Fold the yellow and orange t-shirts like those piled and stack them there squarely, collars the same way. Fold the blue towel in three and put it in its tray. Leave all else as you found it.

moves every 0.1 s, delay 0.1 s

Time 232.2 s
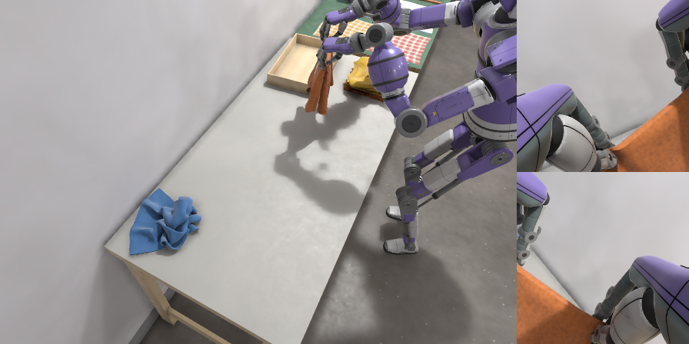C552 R574691567471596494404471504001t513536624i522552626m503552626r487548623e661697612 L567691534476595518589529465000t518461624i521447626m507448627r487453621e629704472

B468465461
B470467463
B472468464
B474471466
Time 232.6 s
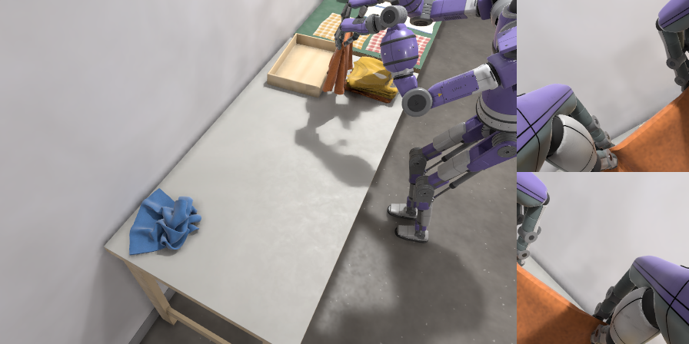C552 R598691595470595497406471516001t513536624i522552626m503553626r487549623e689697628 L587691563478595520584529455000t518461624i521447626m507448626r487453621e640704493

L500500500 B476473469
B478476473
B481479477
B484482480
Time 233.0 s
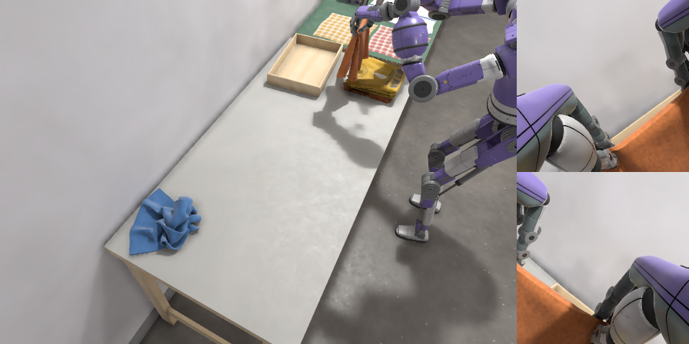C552 R618691614470595500407471524001t513536624i522552626m503553626r487549623e710697638 L604691583480595522580529447000t518461624i521447626m507448626r487453621e650704508

B488486485
B492491490
B496495494
hold
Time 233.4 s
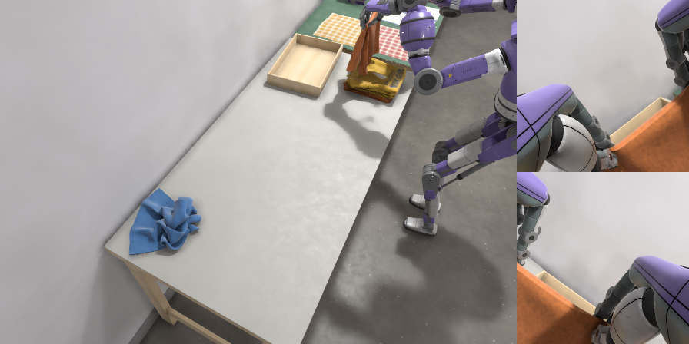C552 R628691622470595501408471528001t513536624i522552626m503553626r487549623e719697642 L613691591481595523578529444000t518462624i521447626m507448626r487453621e655704513

hold
hold
hold
hold
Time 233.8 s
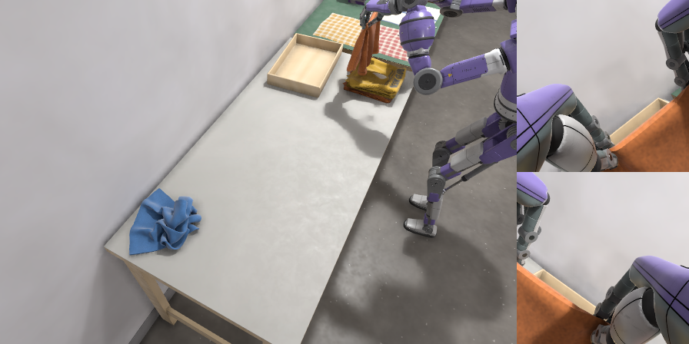C552 R628691622470596501408471528001t513536624i522552626m503553626r487549623e719697642 L612691592481595523578529444000t518462624i521447626m507448626r487453621e655704513

hold
hold
R497500502 L496500502
R493500505 L493500505
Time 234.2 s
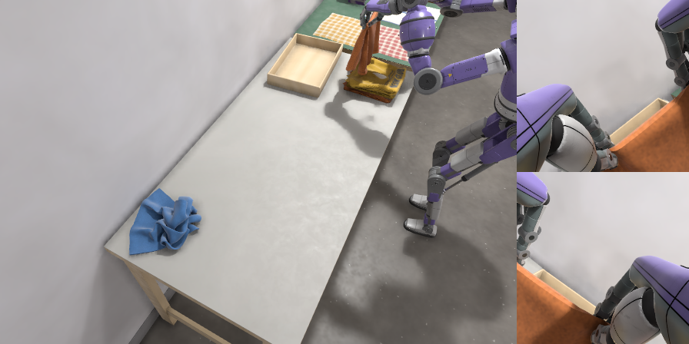C552 R628691622470596501408471528001t513536624i522552626m503553626r487549623e719697642 L612691592481595523578529444000t518462624i521447626m507448626r487453621e655703514

R488500508 L488500508
R485500510500501500500 L484500510500501500500
R484500510 L483499511
R484500510500501499500 L483499511500501499500
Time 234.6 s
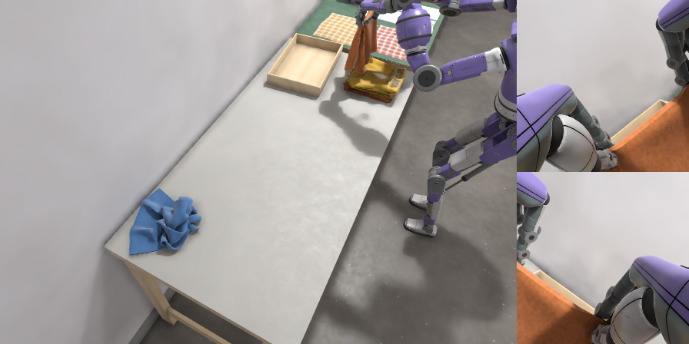C552 R622691626471596501408471529001t513536624i522552626m503553626r487549623e716695641 L607691595482596523577529443000t518462624i521447626m507448626r487453621e654700517

R485499510 L484499510
R486500509499501500500 L485500509
R488500507 L487500508499501500500
R489502506500501500500 L489502506e495489501
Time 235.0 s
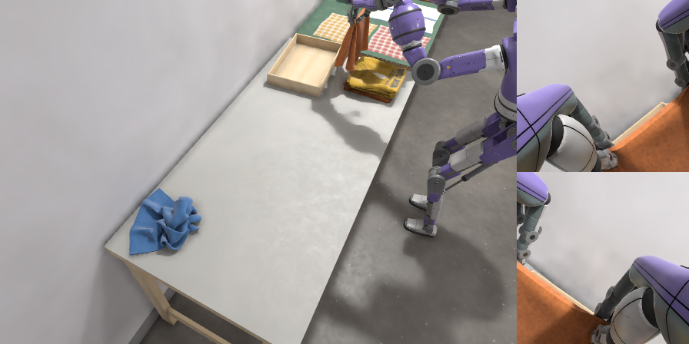C552 R616691630472596501408473530001t513536624i522552626m503553626r487549623e713692639 L600691600483596523577527442000t518462624i521447626m507448626r487453621e652696521

R491508505500501499500 L491508505500500500500e495492495
R493515504 L492516503500500499500e498499495
R496520503 L496520502
R498520501 L499520501
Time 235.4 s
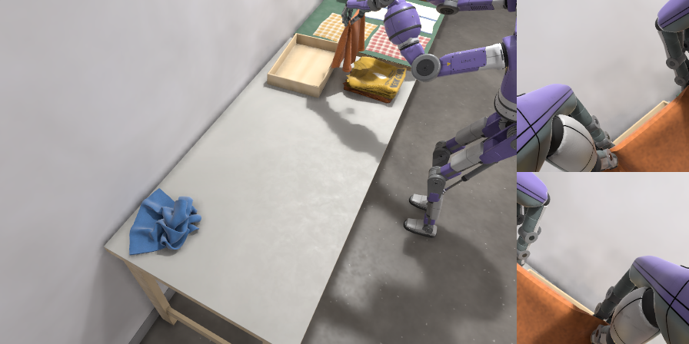C552 R612696632473596501408474530001t513536624i522552626m503553626r487549623e712694638 L596696602484596522577526442000t518462624i521447626m507448626r487453621e651695519

R500517500 L500517500
R501515500 L501515499
R501513500500500499500 L501512500
R501508500 L500509500
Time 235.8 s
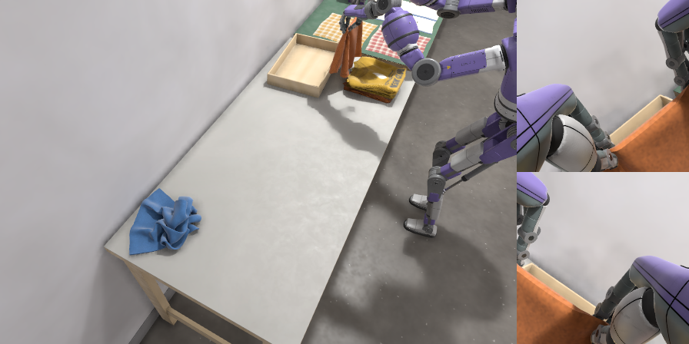C552 R612704632473596501408474530001t513536624i522552626m503553626r487549623e714697637 L596704602484596522577526442000t518462624i521447626m507448626r487453621e653699518

R501504500 L500504500
hold
R500500500
hold
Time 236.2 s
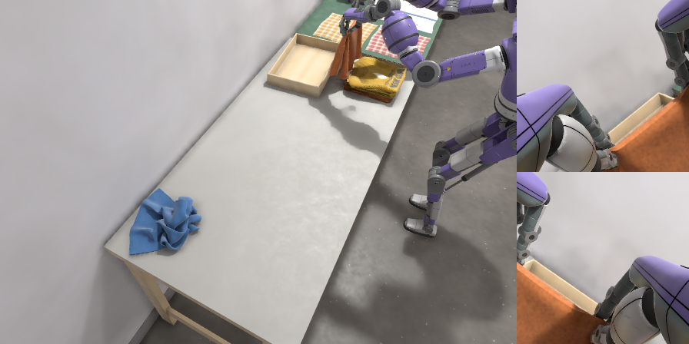C552 R612705632473596501408474530001t513536624i522552626m503553626r487549623e714697637 L596705602484596522577526442000t518462624i521447626m507448626r487453621e653700518

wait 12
R502502499 L502502499
R504504497 L504504497
R508505496 L508505495
R511503495 L511504494
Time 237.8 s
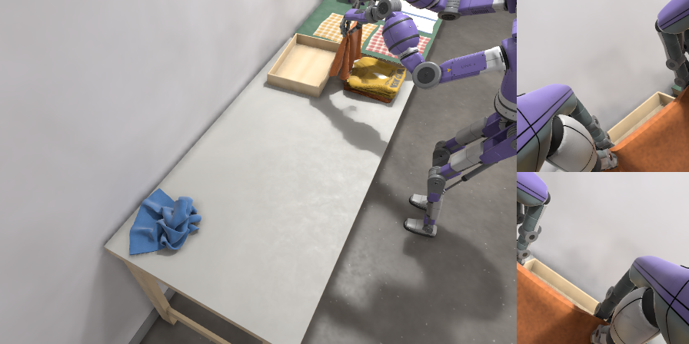C552 R614706631473596501408474530001t513536624i522552626m503553626r487549623e716699638 L598706601484596522577526442000t518462624i521447626m507448626r487453621e654701516

R513502493 L513502493
R515501492500500501500 L515501493
R517500492 L516500492
R517500491 L517501491500500500500
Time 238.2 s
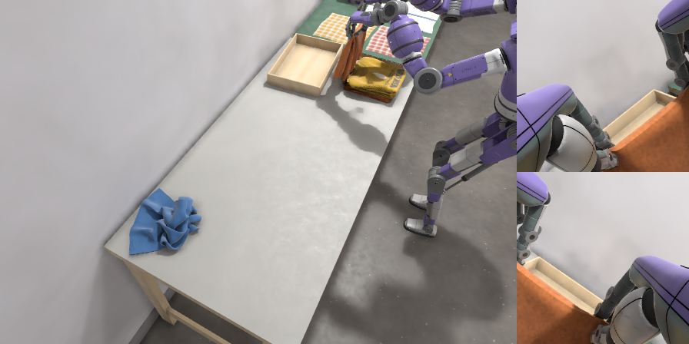C552 R621707627472596501409473530001t513536624i522552626m503553626r487549623e720702639 L605707597484596522577526442000t518462624i521447626m507448626r487453621e656705512

R517500492 L517500491500500501500
R517500492500500500500 L517501491500500501500
R517501492500500501500e511504505 L517501492
R516502491501500501500 L517502492500500500500
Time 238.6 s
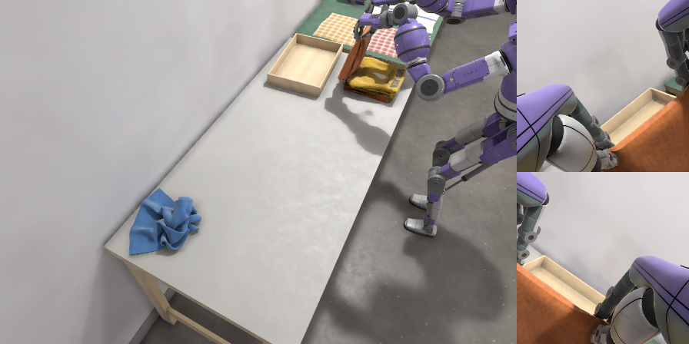C552 R628707624471596501409472530001t513536624i522552626m503553626r487549623e725705640 L612707594482596523577528442000t518462624i521447626m507448626r487453621e658709508

R517502491 L517502492501500501500
R517503491500500501500 L516502491
R516503492 L516503491500500501500
R516504492501500501500 L516504492500500501500
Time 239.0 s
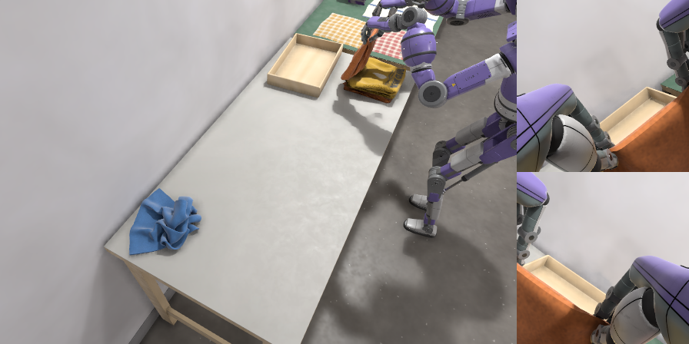C552 R635708620469595502409470530001t513536624i522552626m503553626r487549623e730708641 L619708590481595524576530443000t518462624i521447626m507448626r487453621e660713504

R516504492 L516505492
R515505492 L516505492500501501500
R515506491500500501500 L516506492e505505488
R516507492 L515507492501500501500
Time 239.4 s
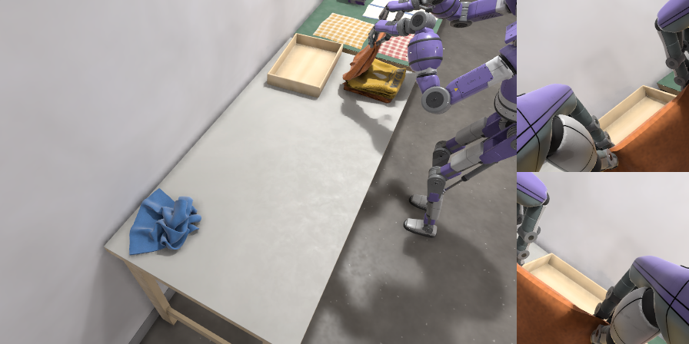C552 R642710616468595503410469530001t513536624i522552626m503553626r487549623e735711641 L626710586480595524575531442000t518462624i521447626m507448626r487453621e663716500

R516508492 L515507492
R515509492501500500500 L516509492
R514509493501500501500 L514509493500500501500
R514511493 L514511493
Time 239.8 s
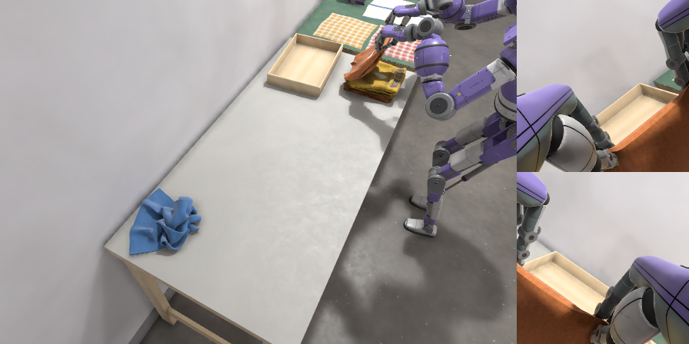C552 R648714613467594504410467529001t513536624i522552626m503553627r487549623e741714641 L632714583478594525575533443000t518461624i521447626m507448626r487453621e667719495

R513511493500501501500 L513511493500500501500
R513511493501500501500 L513511493501500501500
R512511494501500501500e515504501 L512511494501500501500
R512512494501500501500m503483491e515504500 L512512494500500502500
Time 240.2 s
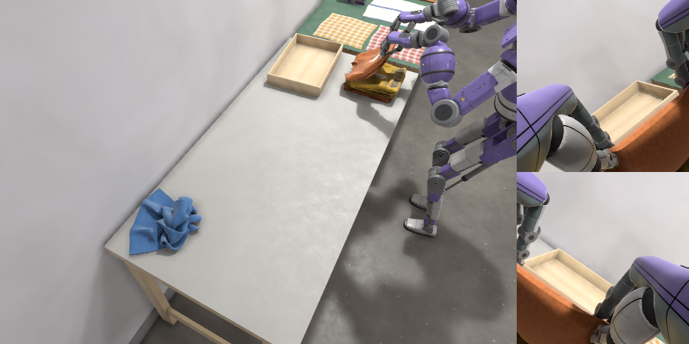C552 R654719610465594505411465529001t513536624i522552626m503553627r487549623e747716641 L638719580477594526575535443000t518461624i521447626m507448626r487453621e672723490

R511514494501500502500e516505499 L511514494500500502500
R511515494e517506497 L511515494501501501500
R511514494500500501500e516506497 L510515495501501501500
R510515495501500501500 L510515495501500502500
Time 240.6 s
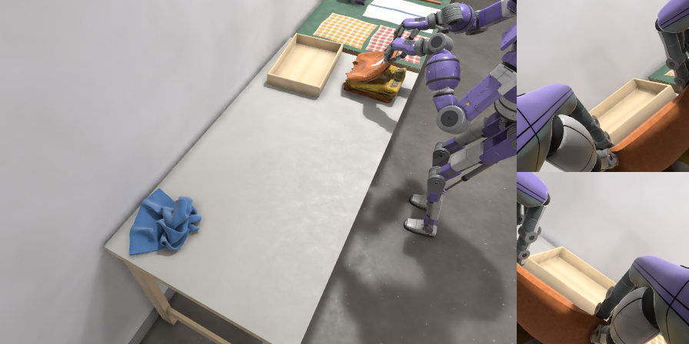C552 R658725608463593506412463529001t513536624i522552626m502553627r487549623e754719639 L642725577474593527574537443000t518461624i521447626m507448626r487453621e678725484

R509516496501500502500 L511516495
R509515495501500502500 L510515495501500502500
R510516495501500502500 L509516495501500502500
R509516495501500502500 L508516496501500502500
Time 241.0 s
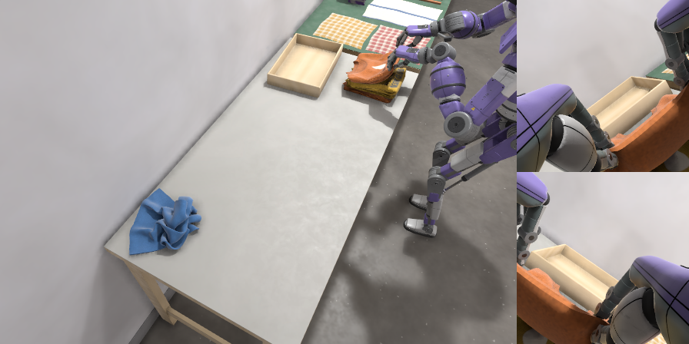C552 R662731606461592507413460528001t513536624i522552626m502553627r487549623e762721638 L646732575472592528573540444000t518461624i521447626m507448626r487453621e684727479

R508517496501500502500 L508516496501500503500
R508518496501500503500 L508517496501500503500
R508517496501501503500 L508518496502500502500e513501487
R507517497501501502500 L507517496502500502500
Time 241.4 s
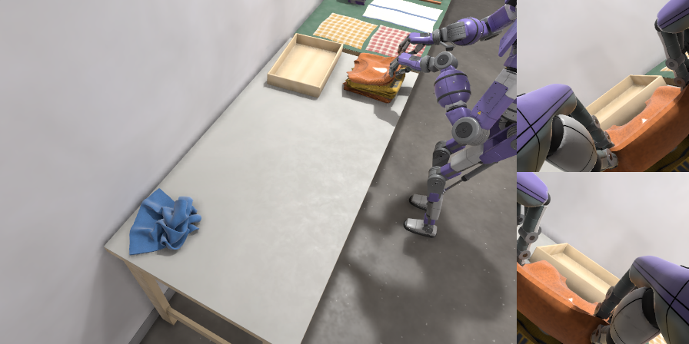C552 R666739604457590509414456528001t513536624i522552626m502553627r487549623e769723635 L650739574469590530571543445000t518461624i521447626m507448626r487453621e690729473

R506518497502500502500 L506517497501500503500
R506518497502500503500e513501496 L506518497501500503500
R505516497501500503500i496471484 L505517498502500503500
R504514498501500503500 L504515498
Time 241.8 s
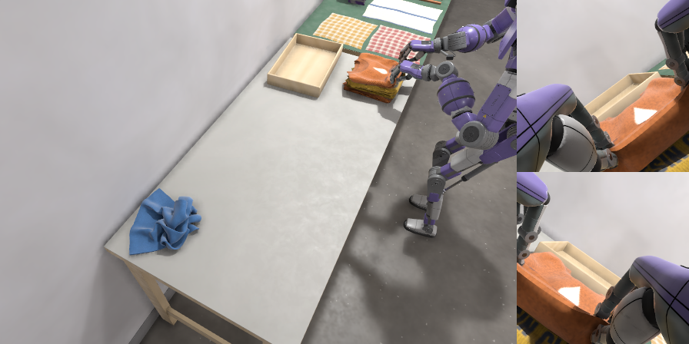C552 R668746603454588511416453527001t513537624i522552626m502553627r487549623e774724633 L652746573465588532569548446000t518461624i521447626m507448626r487453621e697729470

R502511499 L502511499501500502500
R501508500501500501500t509546473 L501507499
L501504500
hold
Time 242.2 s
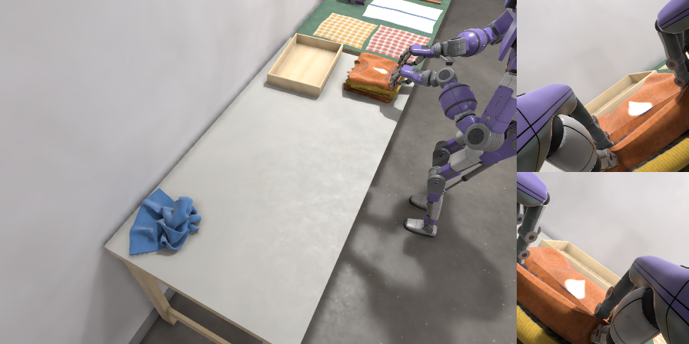C552 R669750602452587512417451526001t513537624i522552626m502553627r487549623e777724631 L653750572463587533568549446000t518461624i521447626m507448626r487453621e699730469

R500500500
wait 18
Rt508541477i496474486m503486491r500500499 Lt503461478i497527486m498513492r500498501
Rt505521491i498491495m502499496r500509500 L500500499t500481491i499510495m498500496r499490501
R501499499t502492500i499514500m500517500r499520501 L501499499t497509500i500487500m498483500r499480501
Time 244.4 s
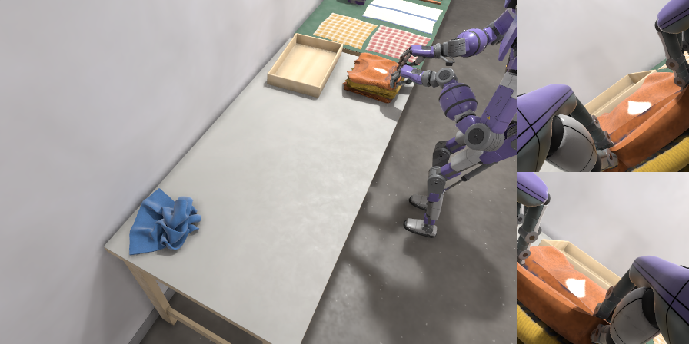C552 R669750602452587512417451526002t514537624i522553626m508555627r487550622e777724631 L653750572463587533568549446000t518461624i522446627m508447626r487450622e699730469

Rt501480500i499521500m497521499r500528501 Lt497522501i499478499m498481500r499471501
R502498499t502476501i500522499m499520499r501519499 L501499499t497526501i499477498m498481500r501480499
R502498499499500499500t501484500m500510499 L502498499500500499500t499517500i500486499m498488499
Rt500495500i500505499m500502499 Lt500505500i500496500m499495500
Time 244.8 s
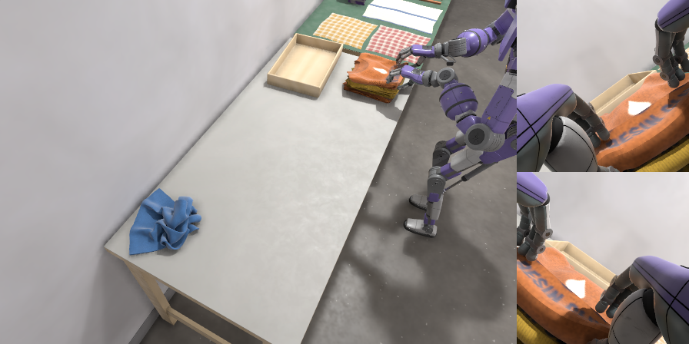C552 R670749602452587512417451526045t515517624i521576625m504577625r487576622e777724631 L654749572464587533569549446045t515483624i521423625m504425625r487424622e700730468

R501498500m500499500 L501498500m500499500
R502498500t500501500 L501498500499500500500
R502499499 L502498499t500499500i500501500
Rt500501500
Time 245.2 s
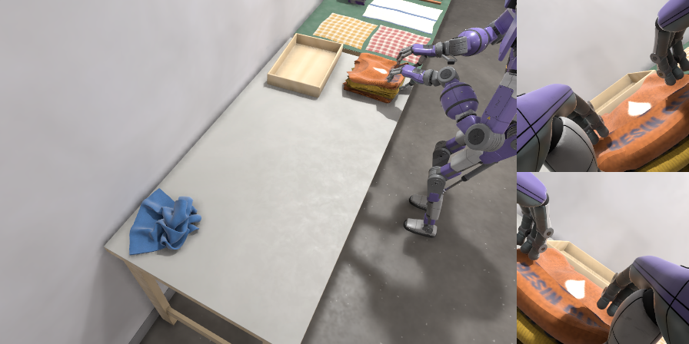C552 R670748602453587511417451527045t515517624i521577625m504576625r488576622e777724631 L654748571464588532569548446045t515483625i521423626m504424625r488423621e699730468

R500499499500500499500 L501499499500500499500
R500494500499500498500 L500495500500500498500
R501489500499500498500 L500489500499500498500
R501483500498500496500 L500482500498500496500
